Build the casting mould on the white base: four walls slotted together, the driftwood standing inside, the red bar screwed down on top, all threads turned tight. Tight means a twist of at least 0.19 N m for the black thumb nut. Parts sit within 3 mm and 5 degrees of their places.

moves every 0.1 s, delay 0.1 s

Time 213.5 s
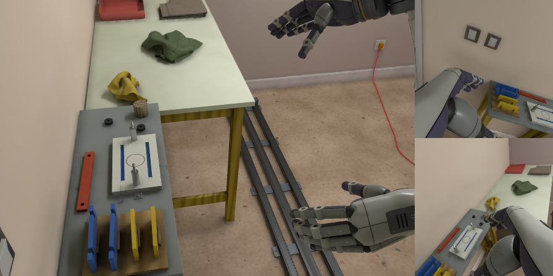C541 R545586424430567475464497593096t515488623i521606624m504606625r487607622l472604602e634578478 L551617343451556567582502557096t515512623i521394624m504394625r487393622l472396602e581610247

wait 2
Ri501500500r500489501l500498501
Ri502500500m501500500r500458494l502476507
Ri502500500m502500500r502437467l506446496
Rm502500500r503450448l507439468
Rr502477457l505462455
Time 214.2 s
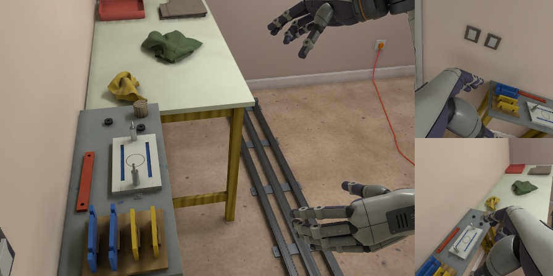C541 R545586424430567475464497593096t515488623i523605624m505606625r488562613l474576609e634578478 L551617343451556567582502557096t515512623i521394624m504394625r487393622l472396602e581610247

Rl501489465
Rl500500486
Rr500500498l500502495
Rr500500498l500501497 B500498503
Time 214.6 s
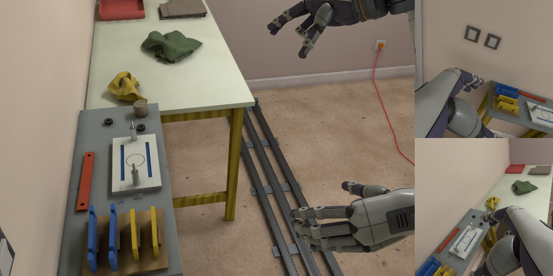C541 R545586424430567475464497593096t515488623i523606624m506606625r490539570l478538563e634578478 L551617343452556567582502557096t515512623i521394624m504394625r487393622l472396602e581610247

Rr500500498 B500493510
Rr500500498 B500486519
Rl501500499 B500478530
B499470540
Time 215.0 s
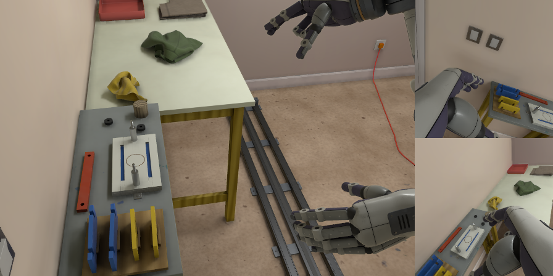C541 R543586423430567473462497592096t515488623i523606624m506606625r490539568l478539560e630578480 L551617342450556566580502559096t515512623i521394624m504394625r487393622l472396602e584610248

Rr500501499 B498463549
B497457556
Rr500501499 B494451563
B491446570
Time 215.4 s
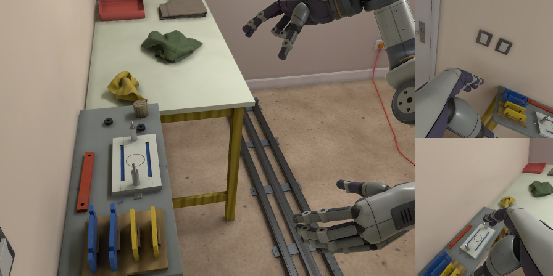C541 R532586422435567464450497586096t515488623i523606624m506606625r490540567l479539560e610578489 L550617343441556558572502570096t515512623i521394624m504394625r487393622l472396602e596610253

B487442575
B483439579
B480437581
B475437582
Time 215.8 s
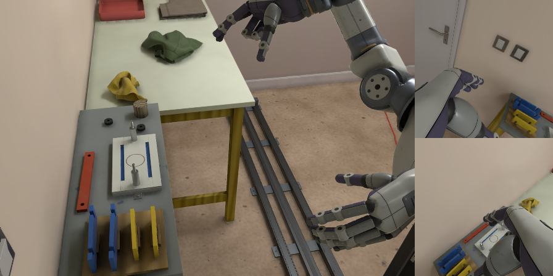C541 R519586418444567451432497573096t515488623i523606624m506606625r490540566l479539560e581577500 L554617345430556544555502584096t515512623i521394624m504394625r487393622l472396602e618610267

B470438584
B468441583
B466446580
B465451576
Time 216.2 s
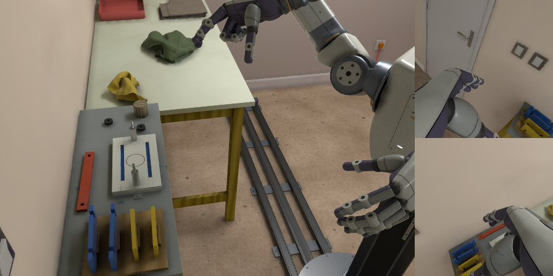C541 R511586413458567439416497555096t515488623i523606624m506606625r490540566l479539560e552577508 L563617351421556526533503594096t515512623i521394624m504394625r487393622l472396602e644610291

B465457571
B466463565
B468468559
B471474552
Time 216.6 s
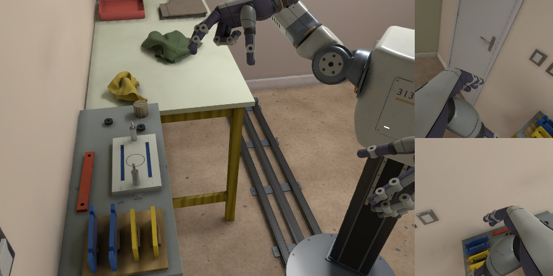C541 R511586409472567431407497536096t515488623i523606624m506606625r490540566l479539560e531578510 L575617359418556509512503599096t515512623i521394624m504394625r487393622l472396602e667610317

B475480543
B480485534
B486490524
B492494513
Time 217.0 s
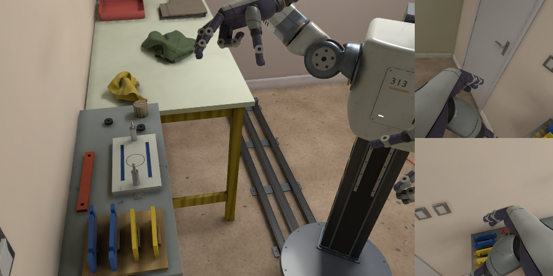C541 R515586406481567428403497523096t515488623i523606624m506606625r490540566l479539560e521578509 L585617365417556498499503600096t515512623i521394624m504394625r487393622l472396602e681610335

hold
hold
hold
hold
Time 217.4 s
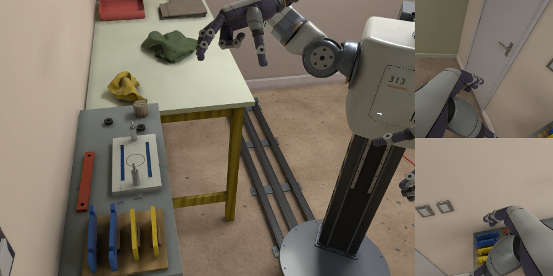C541 R516586405483567427402497521096t515488623i523606624m506606625r490540566l479539560e519578508 L586617366417556496497503600096t515512623i521394624m504394625r487393622l472396602e684610338

hold
hold
hold
hold
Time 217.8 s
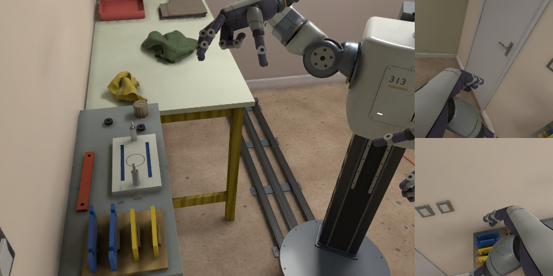C541 R516586405483567427402497521096t515488623i523606624m506606625r490540566l479539560e519578508 L586617366417556496497503600096t515512623i521394624m504394625r487393622l472396602e684610338

hold
R500501500t500509501i500488501m500491500
R499501500t500512501i500485501m500488500
Rt500513501i501487500m500488500
Rt500512500i501489500m500488500
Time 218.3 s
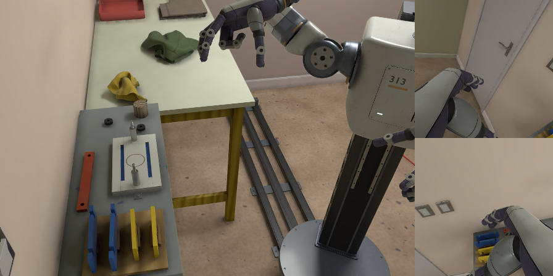C541 R516586405483567428402497521086t515496624i523594626m506599625r490540566l479539560e519578508 L586617366417556496497503600096t515512623i521394624m504394625r487393622l472396602e684610338

R500501500t500513500i500488500m500488500
Rt500512500i500488500m500488500
Rt500512500i500488500m500488500
Rt500510500i500488500m500488500
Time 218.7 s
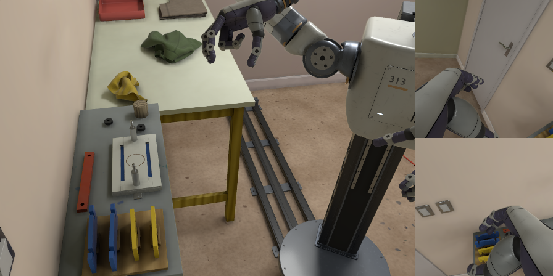C541 R515587405483567427402497521056t515511624i524580625m506584625r490540566l479539560e519578509 L586617365417556496497502600096t515512623i521394624m504394625r487393622l472396602e684610338

Rt500509500i500489500m500488500
Rt500509500i500494500m500489500
Rt500508500i500497500m500495500
R500500499t500503500m500497500
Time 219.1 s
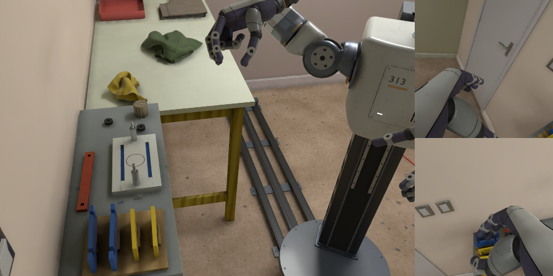C541 R515587405483567428402497521030t515523625i524567625m506569626r490540566l479539560e519578509 L586617366417556496497502600096t515512623i521394624m504394625r487393622l472396602e684610338

R502501497499499498500i500498500
R505504493497497494500t501507498i499495499m500495498r500500498l500500499
R508506488495495490500t500502500i500499500m500499500r500500499l500499500e494506498
R511508484492493486500i500501500e493509498
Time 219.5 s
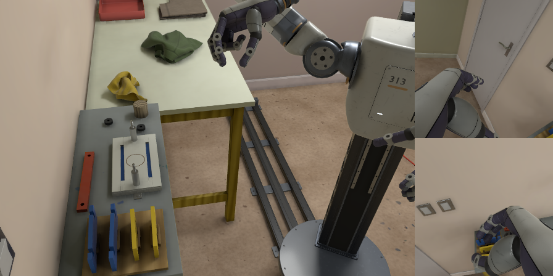C541 R516587404486566426402500519022t515527624i524564625m506565625r490540566l479539559e518578508 L586617366417556496497503600096t515512623i521394624m504394625r487393622l472396602e684610338

R516509480490492482500r500500501l500500501e492510497
R521508478488490477500e490513496
R525506475487490473500e487515494
R528503474485489468500e486518494
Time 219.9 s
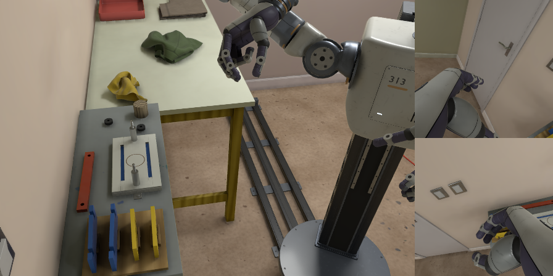C541 R523590397508558419403524508022t515528625i524565625m506565625r490540566l479539560e515582507 L586617366417556496497503600096t515512623i521394624m504394625r487393622l472396602e684610338

R531498474483489463500e485522493
R532491475481489458500e485525493
R532482477480490453500e484528491
R528473479480491449500e484529490
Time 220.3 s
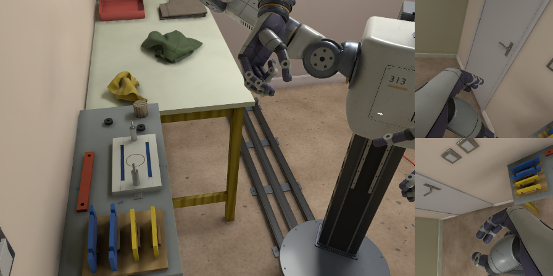C541 R536588387540528413425565486022t515528625i524565625m506565625r490540566l479539560e510589504 L586617366417556496497502600096t515512623i521394624m504394625r487393622l472396602e684610338

R521464482479492444500e485531490
R510457486480493440500e485534490
R496452491480494436500e486538489
R479451495481495432500e488539488
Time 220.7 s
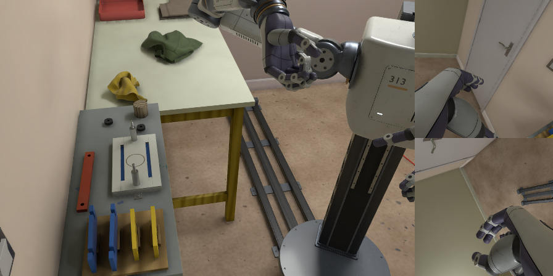C541 R545574380549471418487591461022t515528625i524565625m506565625r490540566l479539560e505599500 L586617365417556496497503600096t515512623i521394624m504394625r487393622l472396602e684610338

R462454497482495429500e489542489
R444461499483496428500e491541488
R428473501484497427500e494543488
R415489502486499426500e496541489
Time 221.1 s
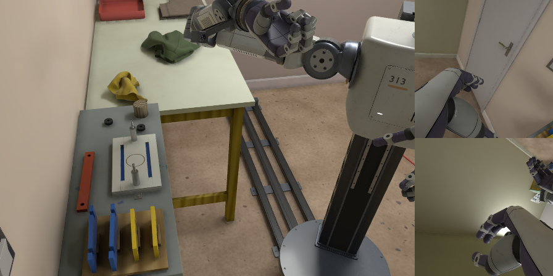C541 R531554379504427431562555445022t515528625i524565625m506565625r490540566l479539560e501614496 L586617366417556496497503600096t515512623i521394624m504394625r487393622l472396602e684610338

R406508503487500425500e498542489
R403528503487500425500e500542489
R404549502487501425500
R410567501488502425500
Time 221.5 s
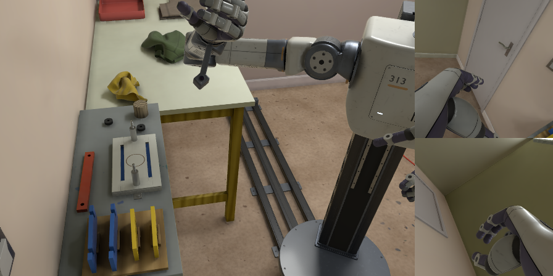C541 R495556379438448442577471443022t515528625i524565625m506565625r490540566l479539560e500629492 L586617366417556496497502600096t515512623i521394624m504394625r487393622l472396602e684610338

R419583501489503426500e505535491
R433595502489504427500e507534492
R448602503489506430500e508532492
R465606503490508433500e509530492
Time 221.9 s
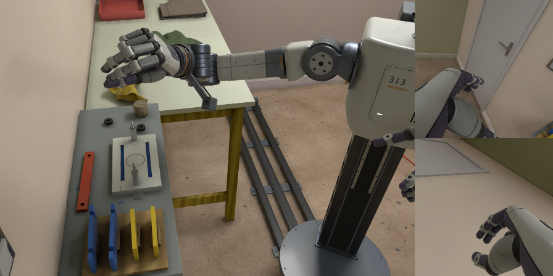C541 R462587380417516447515414450022t515528625i524565625m506565625r490540566l479539560e502643489 L586617365417556496497502600096t515512623i521394624m504394625r487393622l472396602e684610338

R479605504492510438500e509527493
R492598505494511444500e509524494
R502589506496511450500e509522494
R510578506498511456500e508519495
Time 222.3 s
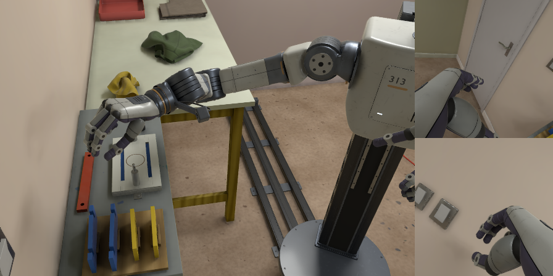C541 R454629381449570450440429462022t515528625i524565625m506565625r490540566l479539560e506654486 L586617366417556496497502600096t515512623i521394624m504394625r487393622l472396602e684610338

R514568507500510461500e508517495
R516557507501509467500e507513496
R516546506501508473500e506511497
R514535505502507480500e504508498
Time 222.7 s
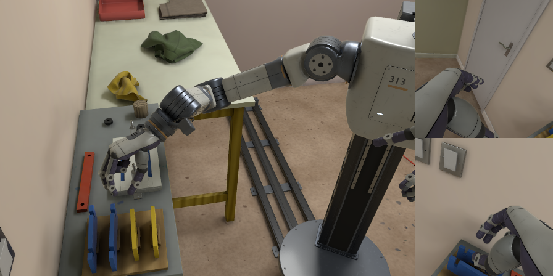C541 R459657384485587453408470473022t515528625i524565625m506565625r490540566l479539560e509661485 L586617365417556496497503600096t515512623i521394624m504394625r487393622l472396602e684610338

R511525504502505486500e503506498
R507515502501502491500e502503499
hold
hold
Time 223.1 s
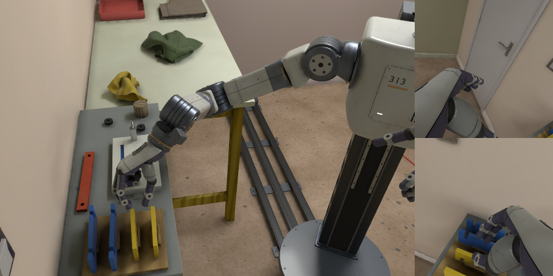C541 R465668385501589455402491480022t515528625i524565625m506565625r490540566l479539560e511664484 L586617365417556496497503600096t515512623i521394624m504394625r487393622l472396602e684610338

hold
R494501499
R486503498
R476511496501501500500
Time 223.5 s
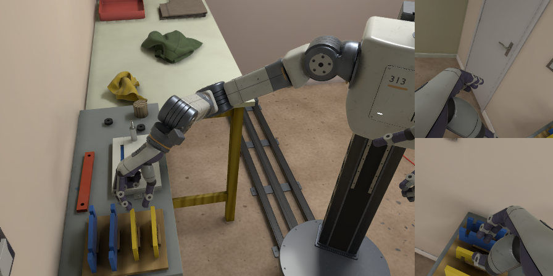C541 R464669385502589455402492479022t515528625i524565625m506565625r490540566l479539560e510664484 L586617366417556496497503600096t515512623i521394624m504394625r487393622l472396602e684610338

R469518495
R466525494
R469526495
R480523497
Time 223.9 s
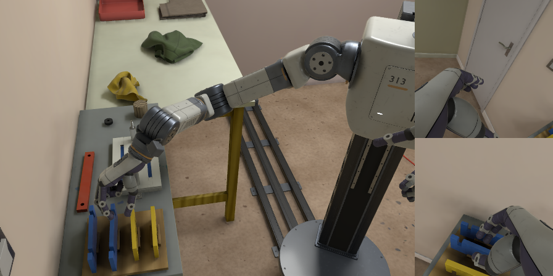C541 R452676383502590456402493480022t515528625i524565625m506565625r490540566l479539560e510664480 L586617365417556496497502600096t515512623i521394624m504394625r487393622l472396602e684610338

R489518499
R496510499
R499504500
hold
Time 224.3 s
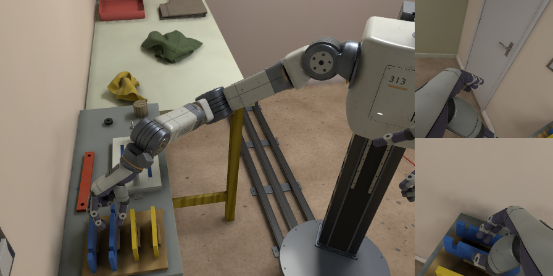C541 R448682382502590456402492480022t515528625i524565625m506565625r490540566l479539560e510666478 L586617366417556496497503600096t515512623i521394624m504394625r487393622l472396602e684610338

hold
Re503506496
Re510518486
Re517527476
R500500499e520529470
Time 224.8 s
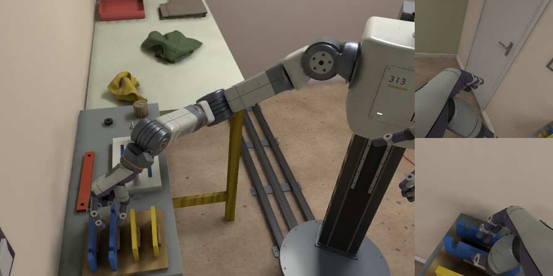C541 R448682383502590456402492480022t515528625i524565625m506565625r490540566l479539560e512668476 L586617366417556496497503600096t515512623i521394624m504394625r487393622l472396602e684610338

Re521527468
Re521524465
R500500500e522521464
Re522517462
